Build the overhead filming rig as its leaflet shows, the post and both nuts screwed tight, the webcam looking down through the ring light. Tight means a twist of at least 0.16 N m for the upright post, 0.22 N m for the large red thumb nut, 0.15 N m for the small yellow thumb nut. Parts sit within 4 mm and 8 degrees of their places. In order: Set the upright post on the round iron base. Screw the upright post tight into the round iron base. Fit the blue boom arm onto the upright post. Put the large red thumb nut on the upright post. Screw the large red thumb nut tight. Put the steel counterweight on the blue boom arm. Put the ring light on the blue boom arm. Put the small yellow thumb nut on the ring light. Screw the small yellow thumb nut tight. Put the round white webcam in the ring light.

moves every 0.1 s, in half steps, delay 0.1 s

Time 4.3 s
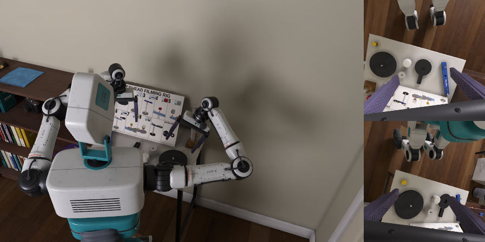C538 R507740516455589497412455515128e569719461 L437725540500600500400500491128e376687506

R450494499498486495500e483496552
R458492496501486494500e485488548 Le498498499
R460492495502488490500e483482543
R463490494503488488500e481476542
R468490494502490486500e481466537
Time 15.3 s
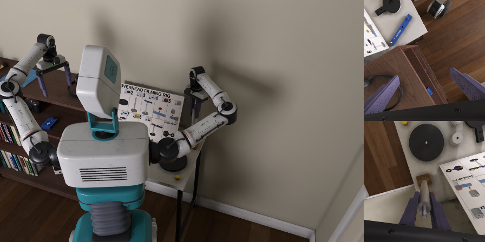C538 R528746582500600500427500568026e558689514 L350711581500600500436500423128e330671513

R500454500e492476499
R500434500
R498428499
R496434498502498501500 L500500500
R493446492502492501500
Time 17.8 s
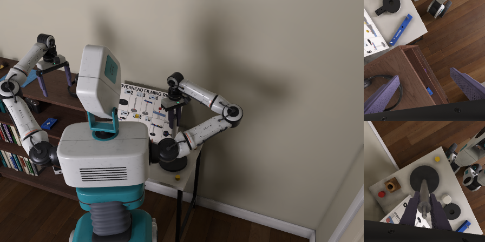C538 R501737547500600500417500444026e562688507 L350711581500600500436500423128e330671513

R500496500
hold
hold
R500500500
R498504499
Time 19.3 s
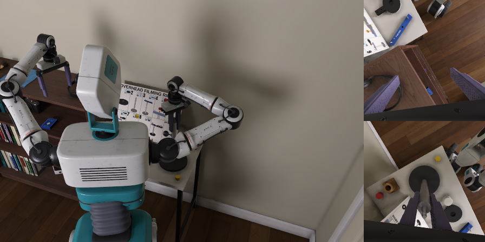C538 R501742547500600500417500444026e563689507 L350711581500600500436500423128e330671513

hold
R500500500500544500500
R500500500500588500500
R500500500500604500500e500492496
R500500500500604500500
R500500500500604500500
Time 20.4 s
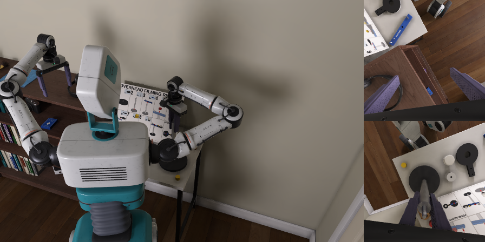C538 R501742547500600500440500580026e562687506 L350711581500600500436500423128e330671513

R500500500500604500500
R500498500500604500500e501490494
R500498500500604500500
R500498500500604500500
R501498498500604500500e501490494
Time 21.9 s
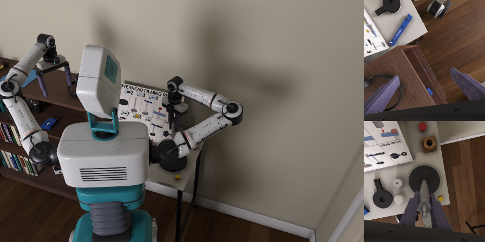C538 R501743547500600500578500437026e561681503 L350711581500600500436500423128e330671513

R498498499500604500500
R498498499500604500500
R498500499500598500510
R498500499500560500500
R498500499500520500500
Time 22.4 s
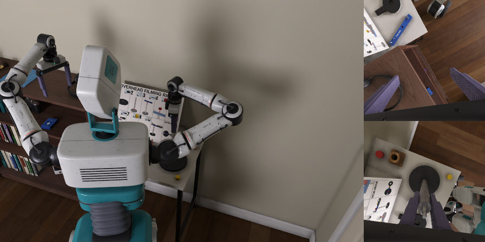C538 R501743547500600500481500402026e561681503 L350711581500600500436500423128e331671514

hold
R500500500
hold
hold
R500500500500454500500
R500500500500410500500e501504503
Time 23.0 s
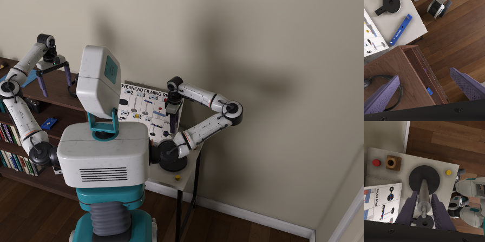C538 R501743547500600500472500404036e561681503 L350711581500600500436500423128e330671514

R502500501500396500500
R500500500500394500500
R500500500500394500500
R500500500500394500500e502504501
R500500500500394500500
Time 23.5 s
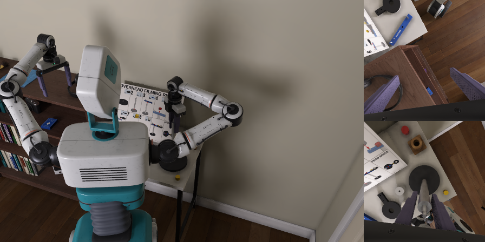C538 R501743547500600500562500421036e562684504 L350711581500600500436500423128e330671514

R500500500500394500500
R500500500500394500500
R500500500500394500500e502506501
R500500500500394500500
R500500500500394500500
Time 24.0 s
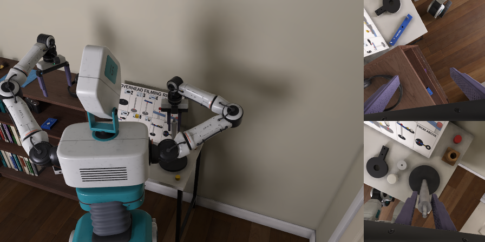C538 R501743547500600500599500511036e562686505 L350711581500600500436500423128e330671514

R502500501500394500500e501506503
R500500500500394500500
R500500500499394502500
R500502500499394502500e502508501
R500500500500394500500
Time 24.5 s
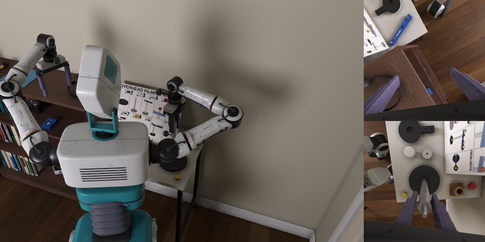C538 R501743547500600500543500590036e563688506 L350711581500600500436500423128e330671513

R500498500500394500500
R500500500500394500500e499502502
R500502500500394500500
R500500500500394500500
R500500500500394500500
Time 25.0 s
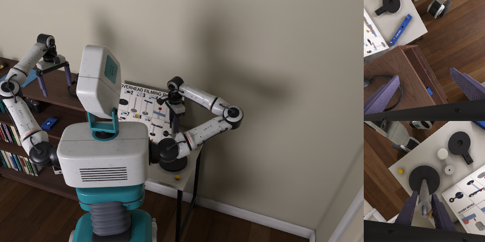C538 R501743547500600500445500584036e563689507 L350711581500600500436500423128e330671513

R500500500500394500500e499502502
R500500500500394500500
R500498500500394500500
R502500501500394500500
R502500501500394500500e500500500
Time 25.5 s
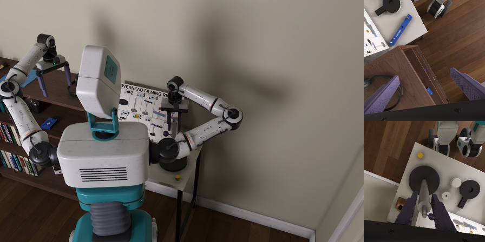C538 R501743547500600500400500508036e563691508 L350711581500600500436500423128e330671514

R500500500500400500465
R498500499503438499500
hold
R500500500500498500500
hold
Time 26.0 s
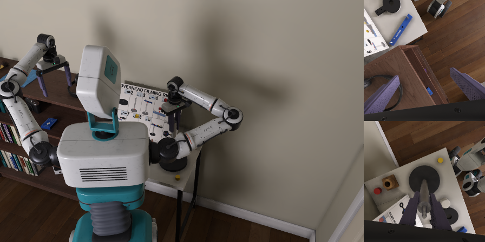C538 R501743547500600500424500435026e563692508 L350711581500600500436500423128e330671513

hold
R500500500500546500500
R500500500500590500500
R500500500500604500500e499492497
R502500501500606500500
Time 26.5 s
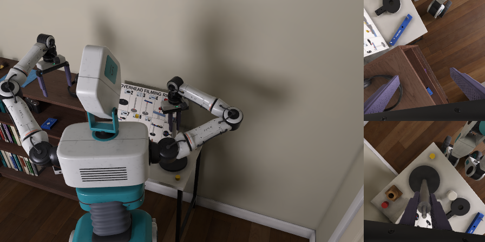C538 R501743547500600500407500464026e563692508 L350711581500600500436500423128e330671513

R502500501500608500500
R502500501500608500500e500492496
R502500501500606500500
R502500501500606500500
R502500501500606500500
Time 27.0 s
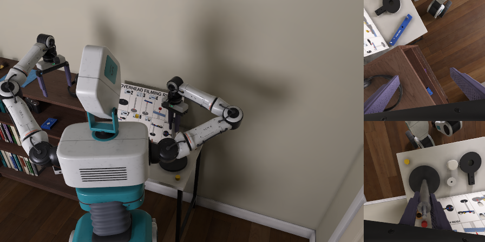C538 R501743547500600500427500568026e563690507 L350711581500600500436500423128e330671513

R502500501500606500500e500492496
R502500501500606500500
R502500501500606500500
R502500501500606500500e501490494
R502500501500608500500
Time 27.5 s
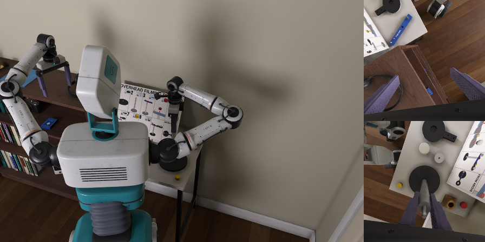C538 R501743547500600500509500600026e562689507 L350711581500600500436500423128e330671514

R503500499500608500500
R503500499500606500500
R503500499500606500500e501492494
R503500499500606500500
R501500498500606500500
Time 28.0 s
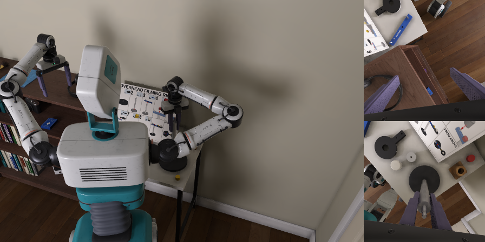C538 R501743547500600500590500544026e562687505 L350711581500600500436500423128e330671513

R501500498500606500500e498490495
R501500498500606500500
R500500500500606500500
R500500500500606500500
R500500500500606500500e498488495
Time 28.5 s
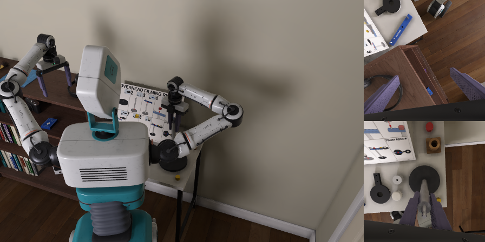C538 R501743547500600500579500438026e562685504 L350711581500600500436500423128e330671514

R500500500500606500500
R500500500500608500500
R500500500500608500500e498488495
R500500500500598500510
R500500500500560500500
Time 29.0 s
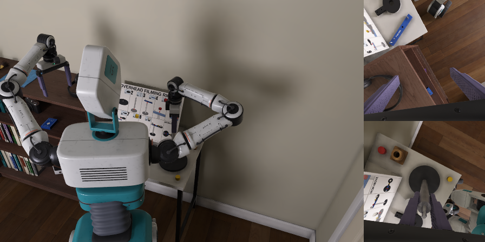C538 R501743547500600500489500401026e562682503 L350711581500600500436500423128e330671513

R500500500500522500500
hold
hold
hold
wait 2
R500500500500454500500
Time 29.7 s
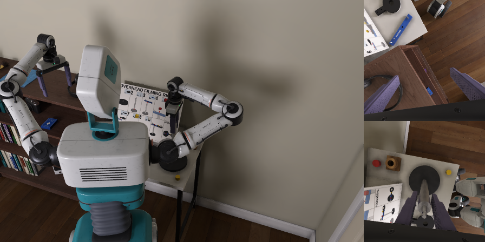C538 R501743547500600500471500404036e562681503 L350711581500600500436500423128e330671513

R500500500500408500500
R500500500500394500500e501506503
R500500500500394500500
R500500500500394500500
R500500500500394500500
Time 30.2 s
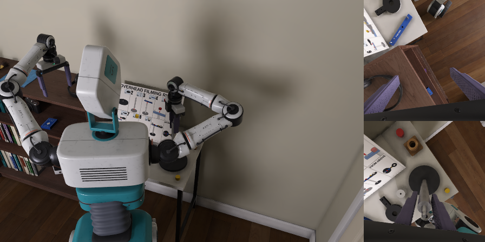C538 R501743547500600500553500415036e562683504 L350711581500600500436500423128e330671513

R500500500500394500500e502504501
R500500500500394500500
R500500500500394500500
R500500500500394500500
R500500500502394501500e500504500
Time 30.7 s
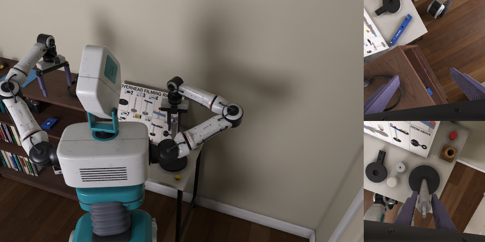C538 R501743547500600500600500501036e562686505 L350711581500600500436500423128e330671513

R500500500500394500500
R500500500500394500500
R502502501500394500500
R500500500500394500500e502504501
R500500500500394500500
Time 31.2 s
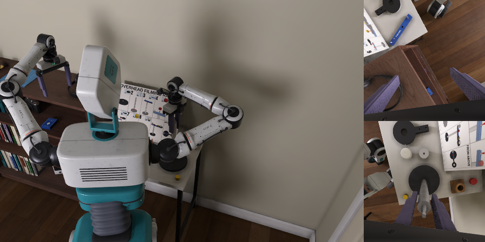C538 R501743547500600500552500586036e563688506 L350711581500600500436500423128e330671513

R500500500500394500500
R500500500500394500500
R500500500500394500500e499502502
R500500500500394500500
R500500500500394500500
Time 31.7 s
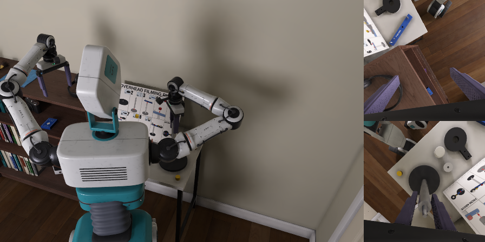C538 R501743547500600500454500589036e563689506 L350711581500600500436500423128e330671514

R500500500500394500500
R500500500500394500500e497500503
R500500500501394498500
R500500500501394498500
R500500500500394500500
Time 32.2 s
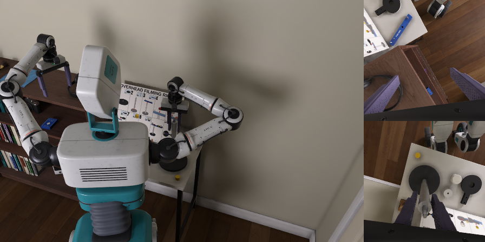C538 R501743547500600500400500508036e563691507 L350711581500600500436500423128e330671513

R500500500500394500500e499502502
R500500500500402500500
R500500500500438500500
hold
hold
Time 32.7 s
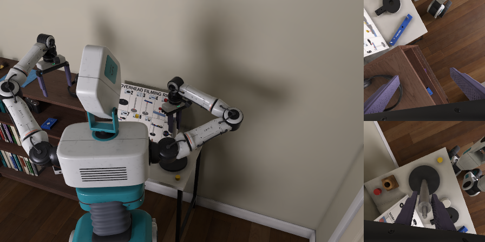C538 R501743547500600500424500435036e563692508 L350711581500600500436500423128e330671513

R500500500500500500465
hold
hold
hold
hold
hold
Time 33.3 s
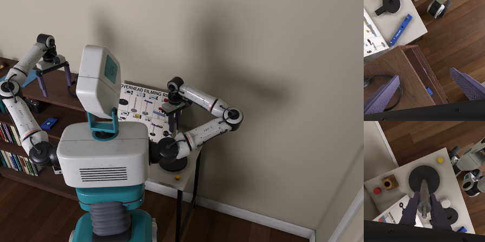C538 R501743547500600500424500435026e563693508 L350711581500600500436500423128e330671513

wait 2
R500500500500546500500
R500500500500592500500
R500500500500606500500e499492497
R502500501500606500500
R502500501500606500500
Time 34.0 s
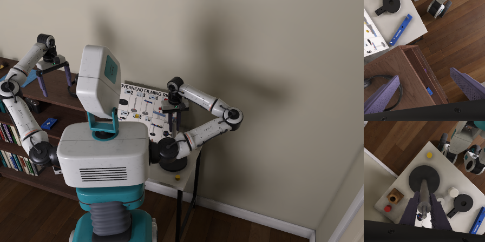C538 R501743547500600500403500474026e563692507 L350711581500600500436500423128e330671513

R502500501500606500500e496490498
R502500501500606500500
R502500501500606500500
R502500501500606500500e499492497
R502500501500606500500
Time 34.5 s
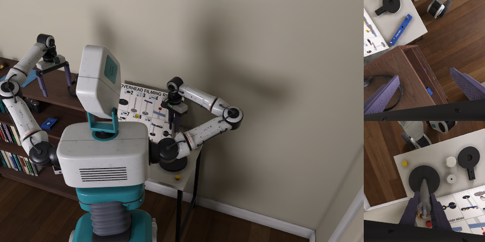C538 R501743547500600500434500575026e563690507 L350711581500600500436500423128e330671513

R502500501500606500500
R502500501500606500500e500492496
R502500501500606500500
R502500501500608500500
R503500499500608500500e501492494
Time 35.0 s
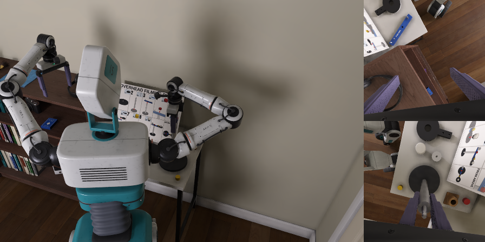C538 R501743547500600500529500596026e562688506 L350711581500600500436500423128e330671514

R503500499500606500500
R500500500500606500500
R501500498500606500500
R501500498502606501500e501492492
R500500500500606500500
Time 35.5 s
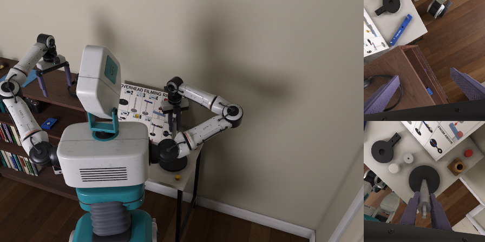C538 R501743547500600500597500525026e562687506 L350711581500600500436500423128e330671514

R500500500500606500500
R500500500502606501500e498492495
R500500500500606500500
R500500500500606500500
R500500500500606500500e501490492
